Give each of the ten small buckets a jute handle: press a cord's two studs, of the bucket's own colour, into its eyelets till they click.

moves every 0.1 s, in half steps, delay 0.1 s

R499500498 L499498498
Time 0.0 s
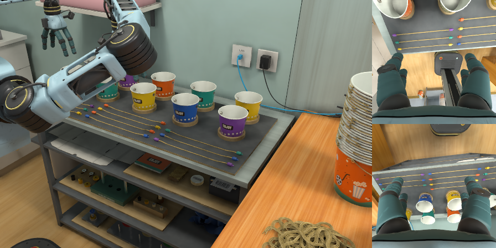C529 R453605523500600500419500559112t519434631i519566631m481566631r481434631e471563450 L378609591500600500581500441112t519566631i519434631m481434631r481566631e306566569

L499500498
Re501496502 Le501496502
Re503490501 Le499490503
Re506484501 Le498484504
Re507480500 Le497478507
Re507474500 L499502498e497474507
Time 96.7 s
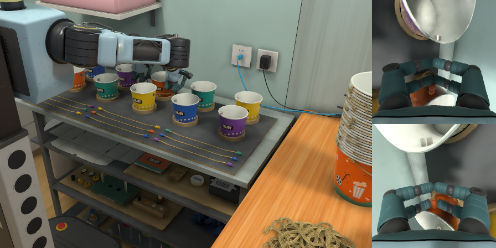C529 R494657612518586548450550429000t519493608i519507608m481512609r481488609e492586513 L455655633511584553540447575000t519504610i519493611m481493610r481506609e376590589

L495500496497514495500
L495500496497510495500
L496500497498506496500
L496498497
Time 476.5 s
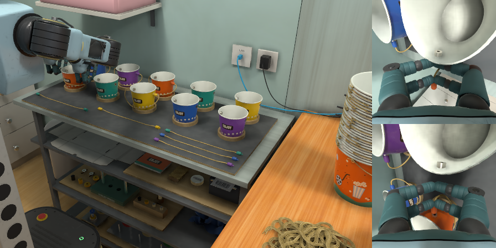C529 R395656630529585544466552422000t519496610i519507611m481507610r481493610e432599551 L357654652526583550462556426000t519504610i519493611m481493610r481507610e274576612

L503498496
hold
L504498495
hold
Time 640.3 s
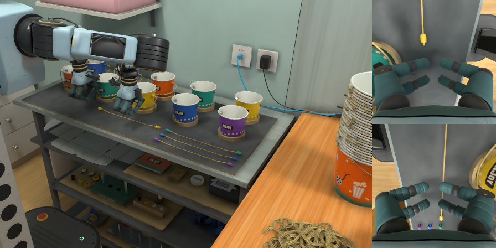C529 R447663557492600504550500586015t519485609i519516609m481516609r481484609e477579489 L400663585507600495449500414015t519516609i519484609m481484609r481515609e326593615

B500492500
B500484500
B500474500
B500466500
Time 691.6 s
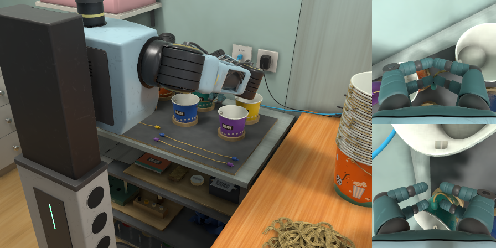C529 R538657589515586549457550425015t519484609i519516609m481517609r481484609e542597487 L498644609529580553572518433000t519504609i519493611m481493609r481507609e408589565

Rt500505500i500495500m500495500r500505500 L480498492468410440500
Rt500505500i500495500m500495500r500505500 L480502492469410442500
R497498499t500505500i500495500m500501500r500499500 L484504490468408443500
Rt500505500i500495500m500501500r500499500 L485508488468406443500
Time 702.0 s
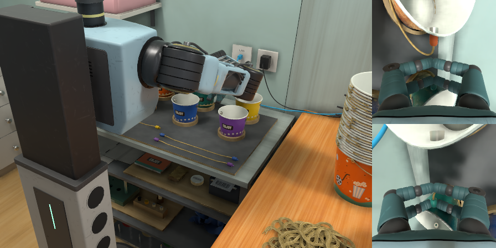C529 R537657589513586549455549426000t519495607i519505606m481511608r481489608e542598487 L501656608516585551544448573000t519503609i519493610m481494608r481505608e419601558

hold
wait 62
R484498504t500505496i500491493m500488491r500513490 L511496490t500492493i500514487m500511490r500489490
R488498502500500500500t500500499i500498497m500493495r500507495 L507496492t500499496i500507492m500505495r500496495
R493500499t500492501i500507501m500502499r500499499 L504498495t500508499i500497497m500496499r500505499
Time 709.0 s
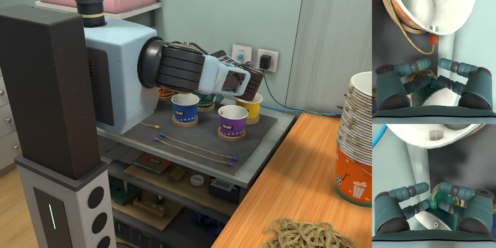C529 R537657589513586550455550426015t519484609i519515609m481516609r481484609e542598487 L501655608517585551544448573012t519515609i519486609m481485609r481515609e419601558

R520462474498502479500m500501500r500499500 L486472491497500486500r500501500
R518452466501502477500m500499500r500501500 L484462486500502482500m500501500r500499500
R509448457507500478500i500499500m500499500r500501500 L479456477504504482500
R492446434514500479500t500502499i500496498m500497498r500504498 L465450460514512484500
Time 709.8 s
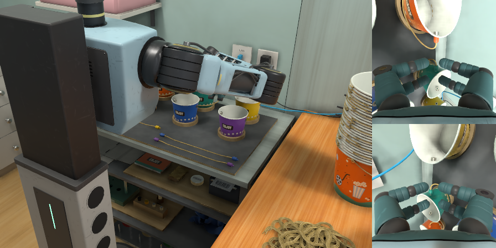C529 R537643572530576557469565430013t519485609i519514608m481515608r481485608e554594474 L492643598534576555544435562015t519516609i519485609m481484609r481516609e399602561

R441472362463436468500i500502501e541456440 L409472383511568551500
R450482370452422464500 L421480388508580559500
R461490383449416463500 L441490396508584562500
R474498394450414465500 L462498402507586560500
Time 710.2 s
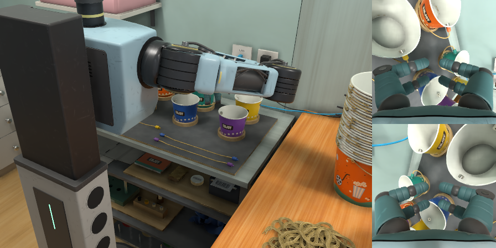C529 R528639551525581553506554416015t519484609i519515609m481515609r481484609e561588463 L478639580534581548576446536015t519516609i519485609m481484609r481516609e385597562

R486504401454412468500 L482504406507588557500
R498510406456410469500 L500510405506590554500
R504514410460408471500 L512514406506592551500
R510518416463406472500 L519516411506594546500
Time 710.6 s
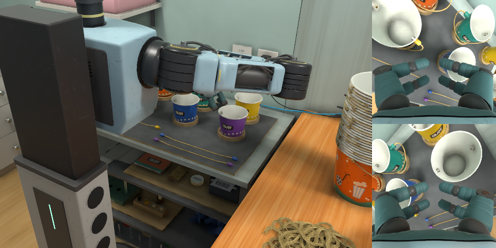C529 R526640534518589542559524423015t519484609i519516609m481515609r481484609e565582453 L476640563528589536596476486015t519516609i519485609m481484609r481516609e387593564

R513520421465404476500 L523520415504594543500
R516524426466404477500 L526522421503596539500
R518524432466402479500 L529524426502598538500
R521528432468396483500e502482452 L530526428498604535500
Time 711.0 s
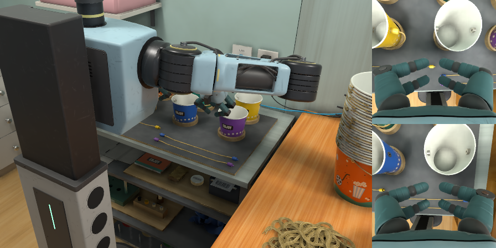C529 R528643521511594532592503461015t519484610i519516609m481515609r481484609e567579443 L480644550522594525579498439015t519516609i519485609m481484609r481516609e397591566

R524530433469390485500e503480449 L533530429497610533500
R527534431471386488500 L533534429495614530500
R530536432473384492500 L531536430493616526500
R529538435475388495500 L526538434493612522500
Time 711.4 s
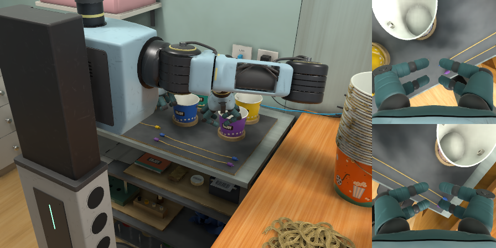C529 R532649511502598520598494521015t519484610i519516609m481515609r481484609e567576435 L485649538516598511529506405015t519516609i519485609m481484609r481516609e407590565

R526540441478396498500 L521540441491604518500
R520540451484410499500 L515540456493590513500
R511542465489426501500 L508540469493574508500
R504544478494442501500 L503544480496558505500
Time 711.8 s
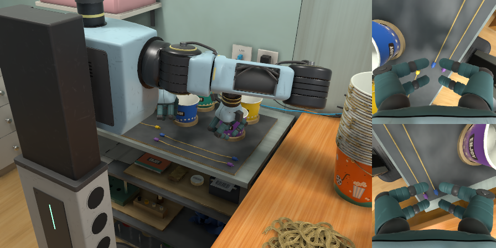C529 R536655502495599509574498567015t519484610i519516609m481515609r481484609e566577430 L488655530510600501477503403015t519516609i519485609m481484609r481516609e415591563

R499546489496454500500 L498546488496546502500
R497550495496462500500 L497550495496536502500
R496548497497470499500 L496550497498530501500
R497542499498476501500 L497544499498522501500
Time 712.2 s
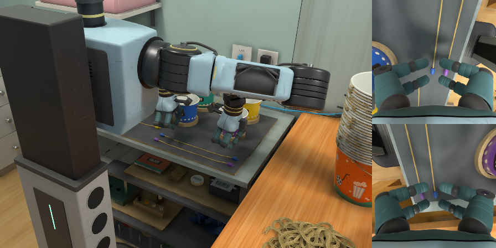C529 R536663501493600505557500582015t519484610i519516609m481515609r481484609e567579433 L488663529508600497456500410015t519516609i519485609m481484609r481516609e416593562

R497534499500484500500 L497536499500516500500
R497522499
hold
hold
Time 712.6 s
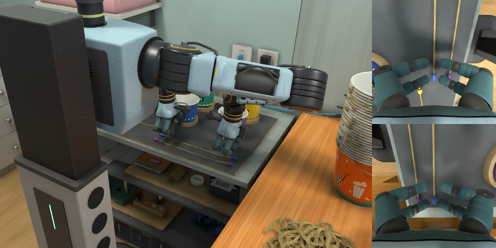C529 R536668501492600505551500586015t519484610i519516609m481515609r481484609e567580434 L488668529507600496450500414015t519516609i519485609m481484609r481516609e416595561

hold
L497500499
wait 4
R498498501
hold
hold
R498506501 L498506501
R497514499 L498514501
R496524500 L497524499500502500500
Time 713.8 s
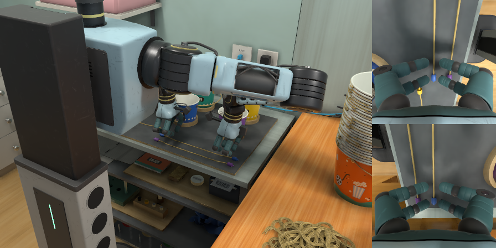C529 R536668501492600505551500586015t519484610i519516609m481515609r481484609e567581435 L488668529507600496450500414015t519516609i519485609m481484609r481516609e416595561

R496530500 L497530499
R496530502 L497530499499502498500
R498524501 L498524501
R497514499 L497516499
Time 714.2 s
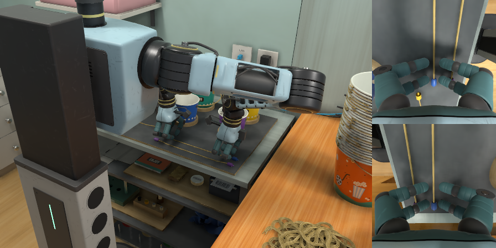C529 R535673501492600505551500586015t519484610i519516609m481515609r481484609e566583437 L488673529507600496449500414015t519516609i519485609m481484609r481516609e416597560

hold
L497502499500500500500
R497502499t500505500i500495500m500495500r500505500 Lt500495500i500505500m500505500r500495500
hold
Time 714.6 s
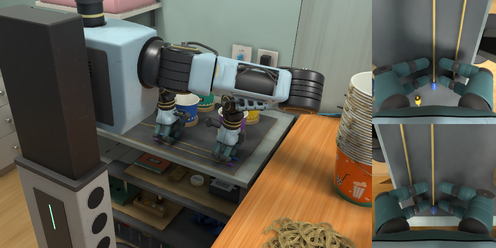C529 R535674501492600505551500586015t519484610i519515609m481516609r481485609e566583437 L488674529508600496449500414014t519515609i519485609m481484609r481516609e416598560

Rt500506499i500495500m500495500r500505500 Lt500495500i500505500
Rt500506500i500495500m500495501r500505501 Lt500495500i500505500m500505501r500495501
Rt500505500i500495500m500495501r500504501 Lt500495500i500505500
Rt500505500i500495500m500495500r500505500 Lt500495500i500505500m500505501r500495501
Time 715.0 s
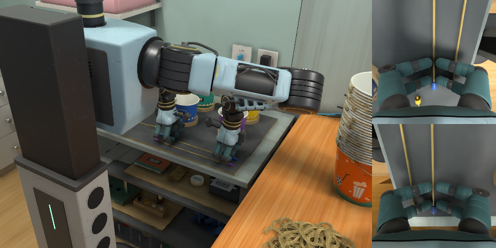C529 R535674501492600505551500586001t519492609i519509609m481510609r481490609e566583437 L488674529507600496449500414001t519508609i519491609m481490609r481510609e416598560

Rt500505500i500495500m500495500r500505500 Li500504500m500505500r500495500
Rt500505500i500495500m500495500r500505500 Lt500495500i500505500m500505500r500495500
Rt500505499i500494499m500500499r500500499 Lt500494499i500506499m500500499r500500499
Rt500503498i500495498m500499499r500501499 Lm500500499r500500499
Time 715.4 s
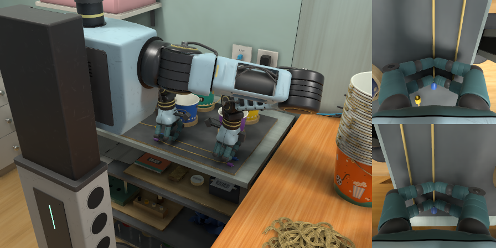C529 R535674501493600505551500586000t519495611i519507611m481507610r481493610e566583437 L488674529507600496449500414000t519505611i519493611m481492610r481507610e417597560

Rt500504496i500495495m500496497r500504497 Lt500497497i500504496m500504498r500496498
R499502498500502500500t500505495i500493494m500494497r500506497 Lt500496495i500507494m500506497r500494497
Rt500505496
hold
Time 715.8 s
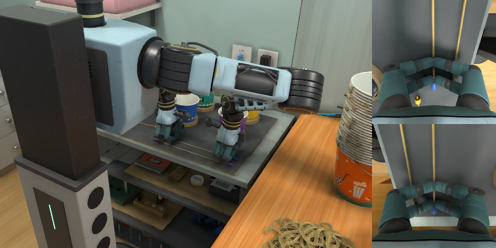C529 R535674501493600505551500586000t519496610i519507611m481507609r481493609e566583437 L488674529507600496449500414000t519505610i519493611m481493609r481507609e417598560

R496500497
R495494496 L498496496
R495488494 L497488495
R495478494 L496478493
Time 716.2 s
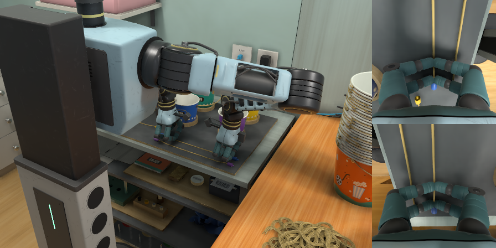C529 R535674501493600504551500586000t519496610i519507611m481507609r481493609e566583437 L488674529507600495449500414000t519505610i519494610m481493609r481507609e417598560

R495468496t500503497i500495496m500496498r500504498 L497468495t500496497i500506496
R496458500500498500500m500497498r500503498e503478496 L499458498
R497452504m500496497e503478496 L501452502
R497452506t500504497i500494496r500504497 L504452503
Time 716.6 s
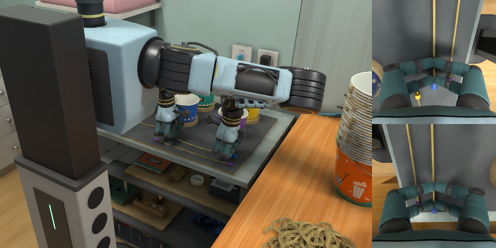C529 R535670500493600505551500586000t519496610i519507611m481507610r481493610e567581435 L488670528508600496449500414000t519505610i519494610m481493609r481507609e416596561

R498458505m500495497r500505497 L503458501500498500500
R497470504i500493496 L503472501
L500484500
hold
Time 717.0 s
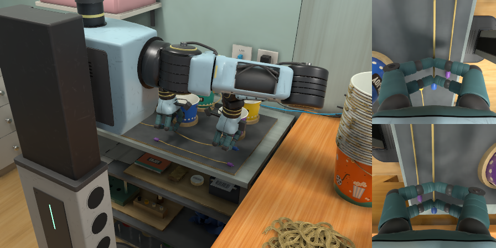C529 R535663501492600505551500586000t519496610i519507610m481507610r481493610e567578434 L489663528508600496449500414000t519505610i519494610m481493609r481507609e416593562

hold
hold
Rt500505497
hold
hold
hold
hold
Ri500493495
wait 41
R496490502504510498500 L496490500504500498500
R496480505506520499500 L495480503507500496500
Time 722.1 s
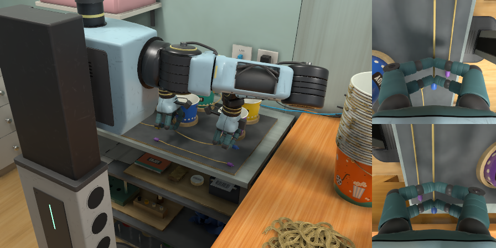C529 R535663502492600505551500586000t519496610i519507611m481507610r481493610e567578434 L489663528508600496449500414000t519505610i519494610m481493609r481507609e416593562

R494466510510536497500 L493468504512500493500
R491460514512548498500 L489462506516498492500
R489458517515560499500 L486460507516498492500
R486460521516566501500 L483462511516498492500
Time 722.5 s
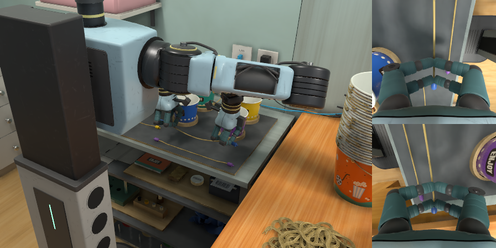C529 R534658503495599511566495575000t519496610i519507611m481507610r481493610e567577432 L488658529511599502450507414000t519505610i519494610m481493609r481507609e415590564

R482460525515574503500 L479462516516498492500
R480462531514582506500 L474464523517498493500
R477462537514594509500 L468466530517498493500
R475464543515602512500 L465468536518498495500
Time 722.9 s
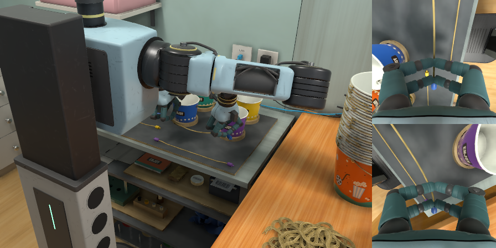C529 R532652508500598520591492542000t519496610i519507611m481507610r481493610e567577432 L485652532515598511451517414000t519505610i519494610m481493609r481507609e411586565

R472466546517608516500e503504544 L462470540515496494500
R472468546518610518500e500504552 L460472544516496496500
R472474546519610519500e500508552 L462478545516496496500
R471480544520610521500e498514553 L465484545516496496500
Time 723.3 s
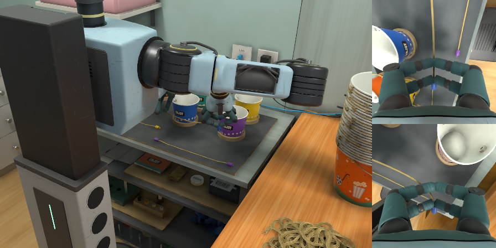C529 R528647515506596527599498485000t519496610i519507611m481507610r481493610e567578440 L479647539518596520453526415000t519505610i519494610m481493609r481507609e404582567

R472488542523608522500e496518552 L471490544515496494500
R474494541524606524500 L473496543515496494500
R474500541526608525500 L477500546515498494500
R475504543527608526500 L478504548515496494500
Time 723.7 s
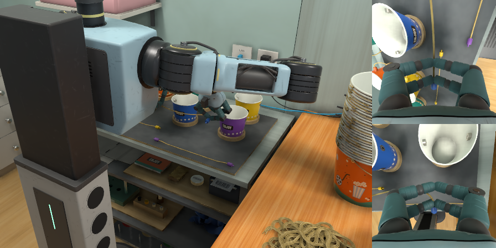C529 R524645522512594532573514433000t519496610i519507611m481507610r481493610e566581448 L475646546520594528456534417000t519505610i519494610m481493609r481507609e398581568

R473508543530608527500 L481506550515496494500
R472510546530604527500 L485508553514496497500
R477512546529596525500 L492510554514496497500
R480514549528588524500e476538553 L501510554513496495500
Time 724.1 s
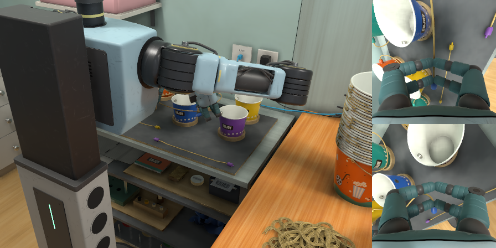C529 R521646529519591538522533408000t519496610i519507611m481507610r481493610e563588456 L472647555522591536459542419000t519505610i519494610m481493609r481507609e393580568

R489516549528574519500 L510512553515498494500
R497520551526564516500 L522514554515498494500
R508530554523552513500 L537518557516500496500
R517538559522542511500 L548520561516500496500
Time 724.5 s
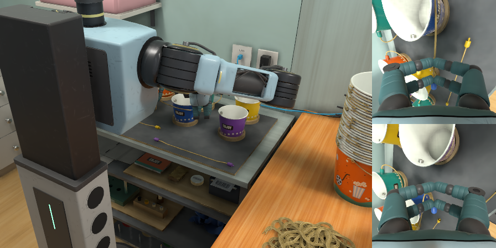C529 R519648537525588541485545412000t519496610i519507611m481507610r481493610e561592462 L474649563523588542461548421000t519505610i519494610m481493609r481507609e393581568

R521538557517530507500 L550520557514500497500
R520532555512520505500 L546520548512500496500
R518520547 L534516534
R514512540 L526512523
